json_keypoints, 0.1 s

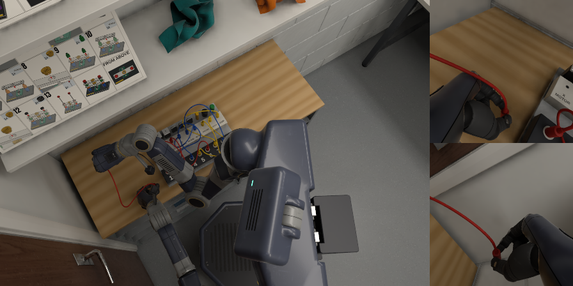R 550 -265 268, 45 -22 -87, 77 59 25, 2, tips 15 35 124, 16 59 125, 7 45 63, -10 43 56, -22 42 51. L 409 -231 34, -27 -64 -72, -96 14 24, 2, tips 15 -34 124, 16 -58 125, 6 -45 63, -10 -42 56, -22 -41 51. Base. Camera 180 74 1444, -2 -32 -95, -100 4 1
{"right": {"points": [496.1, -238.3, 372.3, 541.1, -271.4, 265.5, 558.2, -258.4, 271.0], "thumb": [15.0, 34.6, 124.4], "index": [15.7, 58.8, 125.1], "middle": [6.8, 44.7, 62.9], "ring": [-10.1, 42.9, 55.7], "little": [-21.7, 41.6, 51.0]}, "left": {"points": [441.8, -154.3, 120.1, 398.7, -229.3, 36.3, 419.7, -232.4, 31.1], "thumb": [15.4, -34.5, 123.7], "index": [15.8, -57.6, 125.4], "middle": [6.4, -44.9, 63.1], "ring": [-10.4, -42.1, 56.4], "little": [-21.7, -41.4, 51.2]}, "base": [0.0, 0.0, 0.000]}

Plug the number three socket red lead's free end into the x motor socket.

{"right": {"points": [516.5, -242.6, 353.1, 549.0, -263.7, 239.1, 565.5, -253.2, 243.6], "thumb": [16.0, 41.6, 122.4], "index": [16.7, 51.8, 123.1], "middle": [6.8, 44.7, 63.1], "ring": [-10.1, 42.9, 56.7], "little": [-21.3, 41.5, 51.6]}, "left": {"points": [441.7, -154.4, 120.1, 399.4, -229.5, 36.0, 418.7, -232.4, 31.3], "thumb": [17.6, -50.3, 118.0], "index": [18.5, -41.2, 119.2], "middle": [6.4, -45.0, 63.1], "ring": [-10.6, -42.4, 56.1], "little": [-21.3, -41.4, 51.1]}, "base": [0.0, -0.1, 0.001]}
